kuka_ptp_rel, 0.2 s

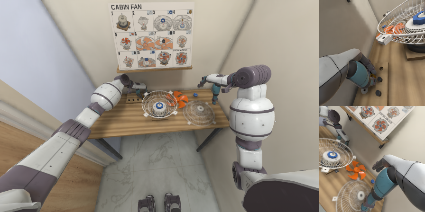R joints 26 24 13 129 37 -99 -7, 579 -337 278, 12 -2 -99, 95 28 11, 119, tips 21 -14 152, 30 130 154, 6 130 155. L joints 60 22 -45 63 71 -58 -43, 830 81 37, 3 -6 -100, -49 87 -7, 8, tips 21 -42 154, 34 -71 155, 9 -70 155. Torso joints 539. Base. Head -5 51. Camera 141 -7 731, 62 -6 -78, -9 -100 0

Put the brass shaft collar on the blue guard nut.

L: PTP_REL {A1 0.00, A2 0.01, A3 -0.01, A4 0.05, A5 -0.03, A6 -0.01, A7 0.06}
L: GRIP(0.0)
L: SET_thumb({thumb_x 0.5, thumb_y -3.1, thumb_z -0.9})
L: SET_middle({middle_x 0.0, middle_y 1.0, middle_z -0.9})
